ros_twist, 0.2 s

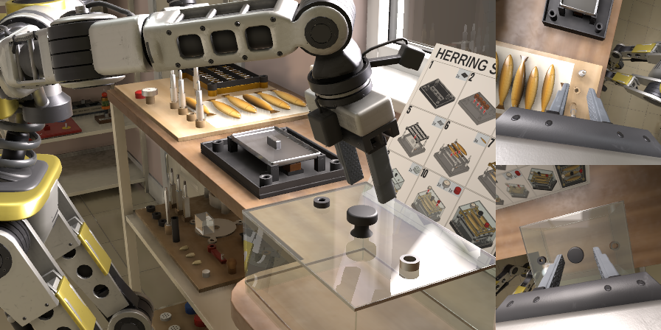R 536 -537 203, 28 12 -95, 39 -92 0, 55. L 305 320 164, 14 -33 -93, -92 -39 -1, 34. Base. Camera 364 -1313 539, 3 93 -37, 100 -5 -3

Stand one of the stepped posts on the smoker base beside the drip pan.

right_twist: {linear: {x: 0.000, y: 0.000, z: 0.000}, angular: {x: 0.00, y: 0.00, z: 0.00}}
right_gripper: {position: 0.055}
left_twist: {linear: {x: -0.099, y: 0.178, z: -0.003}, angular: {x: -0.10, y: -0.02, z: -0.04}}
left_gripper: {position: 0.034}
cmd_vel: {linear: {x: 0.000, y: 0.000}, angular: {z: 0.00}}
